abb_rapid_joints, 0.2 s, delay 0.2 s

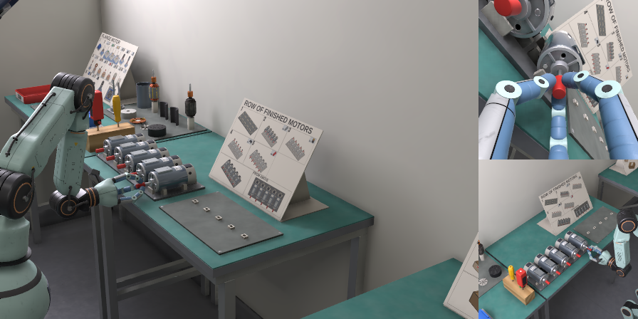R joints -39 47 136 39 -103 62, 433 207 842, 100 1 -1, 1 -87 49, 10, tips 0 -11 147, 12 6 147, -12 7 146. Torso joints 165. Base. Camera -421 -1660 1722, 52 78 -36, 83 -55 0
MoveAbsJ [-39.4,47.2,135.7,39.0,-103.0,62.4], vmax, fine, tool0;
g_MoveTo 9.9;
Set_thumb [0.0,-11.5,146.6];
Set_index [11.8,6.4,146.6];
Set_middle [-11.7,7.4,146.1];
Set_torso [164.6];
Set_base [0.0,0.0,0.0];

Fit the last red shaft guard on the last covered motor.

MoveAbsJ [-38.8,47.0,135.2,38.3,-102.3,61.9], vmax, fine, tool0;
g_MoveTo 0.0;
Set_thumb [0.0,-4.2,142.9];
Set_index [2.3,1.8,141.8];
Set_middle [-5.8,1.4,142.1];
Set_base [0.1,0.1,0.0];
